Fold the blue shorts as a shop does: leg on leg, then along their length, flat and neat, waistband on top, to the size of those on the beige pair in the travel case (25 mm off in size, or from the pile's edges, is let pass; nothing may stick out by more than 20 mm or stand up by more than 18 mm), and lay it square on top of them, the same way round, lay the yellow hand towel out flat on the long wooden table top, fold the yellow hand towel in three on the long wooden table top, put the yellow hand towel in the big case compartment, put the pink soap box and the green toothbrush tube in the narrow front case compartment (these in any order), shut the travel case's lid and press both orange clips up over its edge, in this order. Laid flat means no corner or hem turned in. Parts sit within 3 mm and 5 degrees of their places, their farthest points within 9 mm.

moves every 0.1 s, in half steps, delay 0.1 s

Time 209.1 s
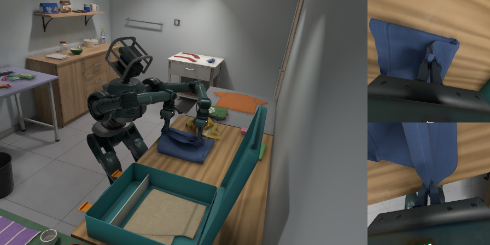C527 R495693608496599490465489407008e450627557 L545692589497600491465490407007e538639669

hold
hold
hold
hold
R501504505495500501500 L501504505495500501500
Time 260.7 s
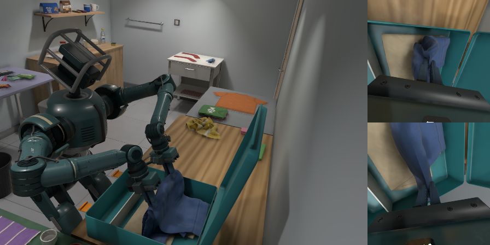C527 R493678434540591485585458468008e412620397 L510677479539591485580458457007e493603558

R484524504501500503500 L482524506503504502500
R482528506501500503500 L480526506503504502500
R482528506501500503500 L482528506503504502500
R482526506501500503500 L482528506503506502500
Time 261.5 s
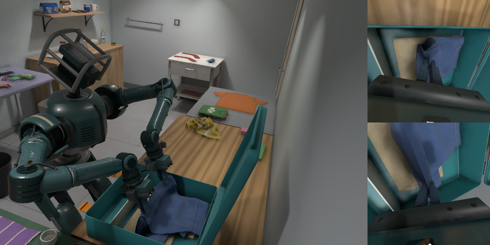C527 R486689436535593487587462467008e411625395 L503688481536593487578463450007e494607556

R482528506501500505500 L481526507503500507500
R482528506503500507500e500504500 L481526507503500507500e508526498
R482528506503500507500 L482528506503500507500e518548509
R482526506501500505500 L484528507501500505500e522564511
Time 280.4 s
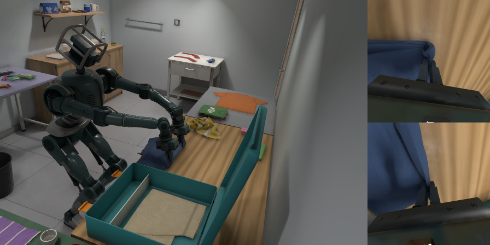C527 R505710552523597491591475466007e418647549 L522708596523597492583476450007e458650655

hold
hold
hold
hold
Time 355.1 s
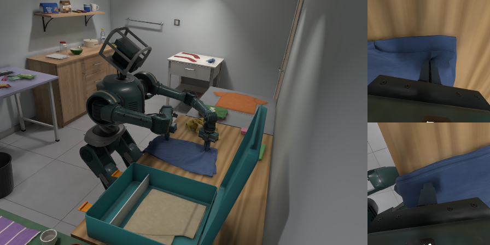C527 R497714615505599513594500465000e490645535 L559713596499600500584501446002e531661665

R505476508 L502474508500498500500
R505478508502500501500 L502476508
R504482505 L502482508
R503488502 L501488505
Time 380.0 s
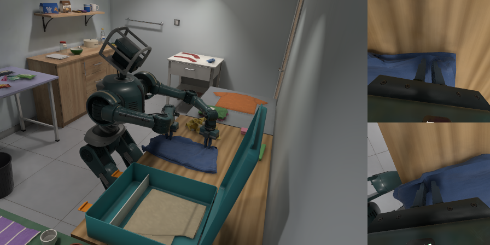C527 R500715622504599514594501466015e491647541 L561714605500600500584500446014e531661673

hold
hold
hold
R501502498500500500507 L500502500500500500507
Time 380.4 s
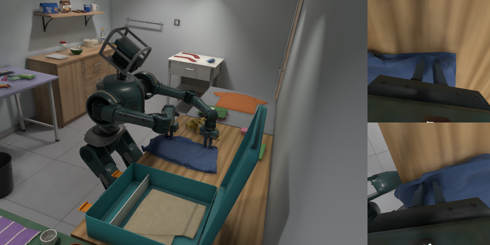C527 R500715622504599514594501466021e491647541 L561714605500600500584500446021e531661673

hold
L500504500
R502502501
R502502501498502499508 L500504500500500500507
hold
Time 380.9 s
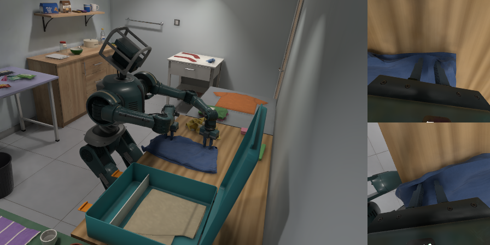C527 R500715622504599514594501466028e491647541 L561714605500600500584500446028e531661673

R501502498500500500500 L500502500
hold
R501502498500500500507 L500502500500500500508
hold
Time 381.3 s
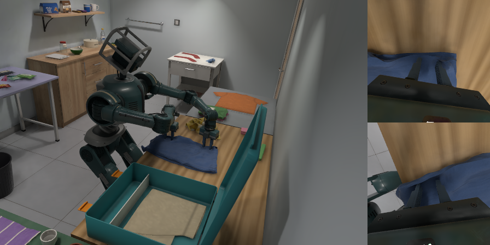C527 R500715622504599514594501465036e491647541 L561714605500600500584500446035e531661673

hold
hold
R503504499500500500508 L502502501500500500507
R503502499
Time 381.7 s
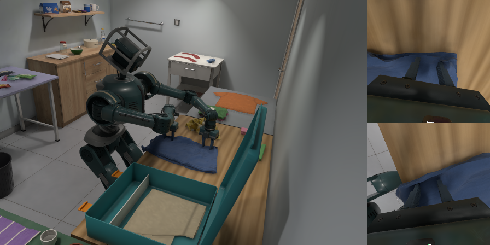C527 R500715622504599514594501465046e491647541 L561714605500600500584500446047e531661673

hold
L501504498
hold
L500502500
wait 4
R503490499 L500492500
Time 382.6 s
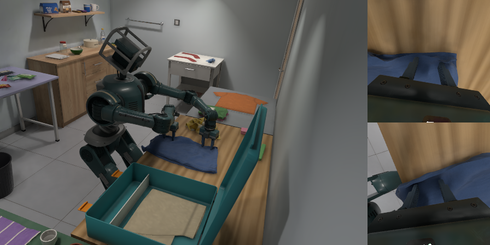C527 R500715622504599514594501465050e491647541 L561714605500600500584500446049e531661673

R504478498 L500480500
R505462496499500497500 L500464500499500502500
R502452497 L497456501
R496450491 L495452501
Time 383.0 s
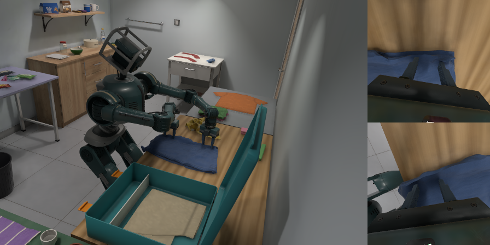C527 R500710621505599514594500465050e491644540 L561709605500600500584500446049e531659674

R493452481 L492454505
R485456470 L488458509
R481462462 L484462511
R480472464 L484470511
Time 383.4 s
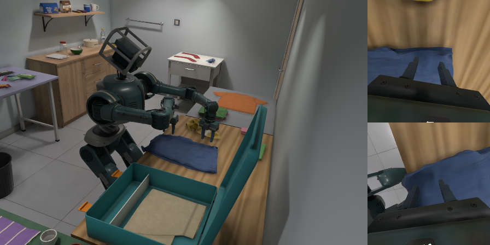C527 R498700617505599514594500465050e490639536 L559700606500600500584500446049e532656675

R485480470 L488480509
R492490483 L494490506
hold
hold
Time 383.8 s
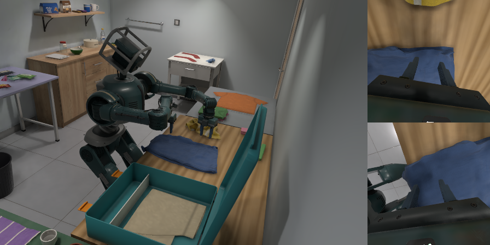C527 R495696612505599514594500465050e488636530 L556696608500600500584500446049e532654678

L500500500
R503502502498500499495 L500500500500500500496
R516504508 L504506498500498500500
R531508514497498501490 L510512495500494500490
R548514525496494502500 L515520491500490500500
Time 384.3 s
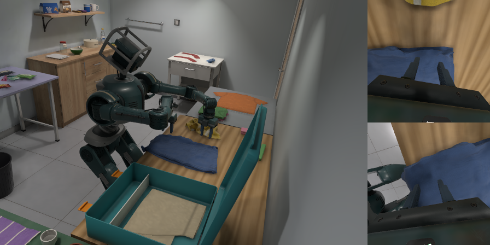C527 R498697613505599513594499465041e488636531 L557697607500600500585500447041e532654677

R559518529495492501490 L518524490500488500489
R559522529495492501500 L520526491500486500500
R554524526496492500490 L518526490500486500490
R544526520496492500500 L515528491500488500500
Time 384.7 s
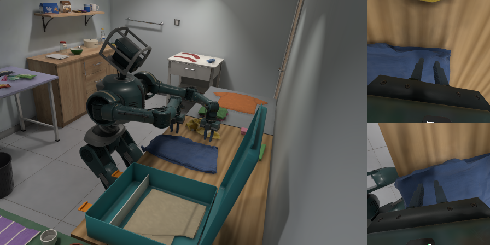C527 R509701618503600509596500470022e491638539 L561702605499600500589500455022e532656674

R536526515496492500500 L514528492500488500500
R525530508 L511528493500492500500
R520532505 L510528495500496500500
R515534502500500500500 L508530498
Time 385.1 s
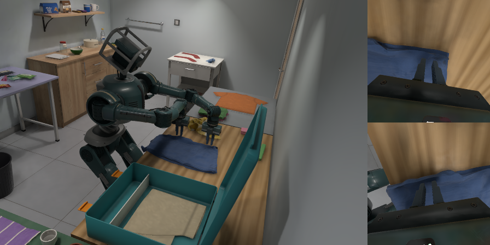C527 R516707621503600507597499475017e492641546 L563708604499600500592501461017e532658672

R512534503500500500497 L508528498500500500497
R508530502 L505524499
R503522502 L503518499
R500514500 L500510500
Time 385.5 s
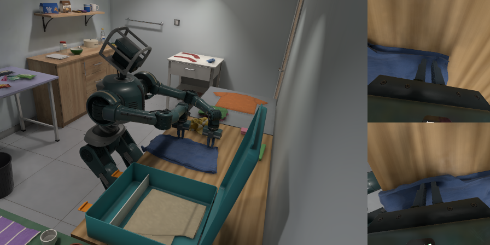C527 R518713621503600507597499475014e493645548 L565713603499600500592501462014e531660670

hold
R500500500
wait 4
R500502500 L500504500
R500504500
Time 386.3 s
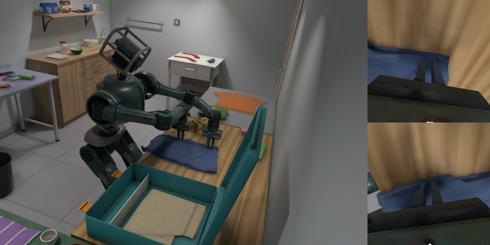C527 R518714621503600507597499475014e493646548 L565714603499600500592501462014e531661670

R500506500
L500504500
R500504500
R500506500500500500540 L500504500500500500536
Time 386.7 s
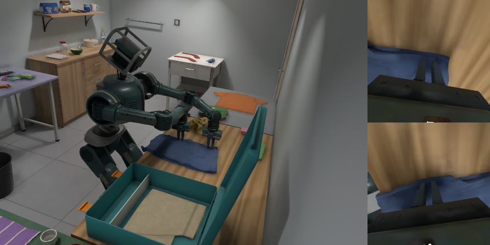C527 R518715621503600507597499475014e493647548 L565714603499600500592501462014e531661670

R502506501500500500540 L500504500
R502506501500500500539
R500504500 L500504500
hold
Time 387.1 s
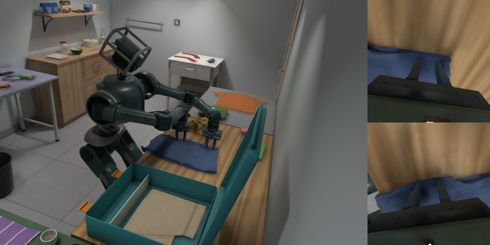C527 R519716622503600507597499475042e493647548 L565715603499600500592501462038e531661670

hold
L500504500
hold
R501506498500500500540 L500504500500500500537
R501506498500500500540 L500506500
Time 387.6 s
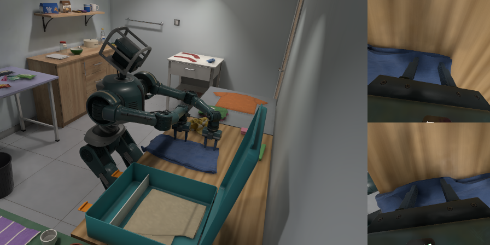C527 R518716622503600507597499475058e493647548 L565715603499600500592501462049e531661670

R499504497499500502540
R498504499499500502533
L502504501
hold
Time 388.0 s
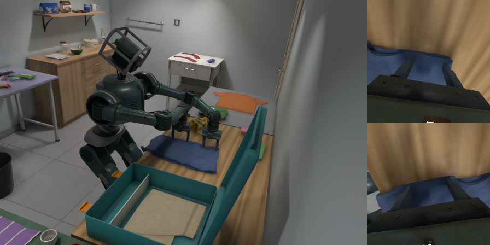C527 R518716622502600507597499475090e493647549 L565715603500600500592500462075e531661670

hold
L500506500
hold
L500504500
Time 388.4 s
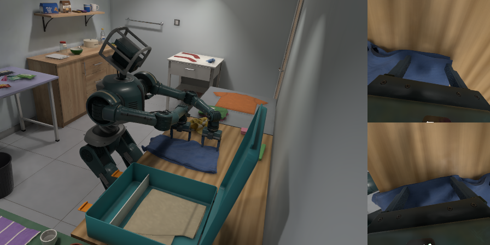C527 R518716622502600507597499475104e493647549 L565715603500600500592500462086e531661670

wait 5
L505504499
L511504497
L514504497
R502500497 L512500496
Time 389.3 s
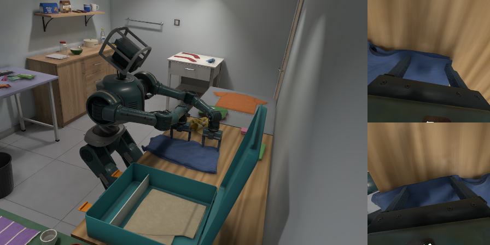C527 R518716622502600507597499475104e493647549 L565715603499600500592501462086e531661669

R502482497 L508484498
R501460494499500497500 L505464499499500497500
R500444493500500493500 L500450500498502492500
R498442487500502488500 L497446501497504489500
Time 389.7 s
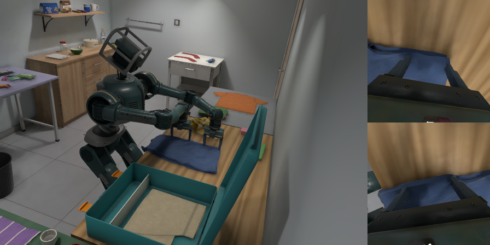C527 R518710621504600506597498475104e493645548 L567710602501600500592499461086e531659669

R498444473500504481500 L490448501495508481500
R498448454500504474500 L480450502494512475500
R495450436500504469500 L466450502493514473500
R495454424501506468500 L458452503492514471500
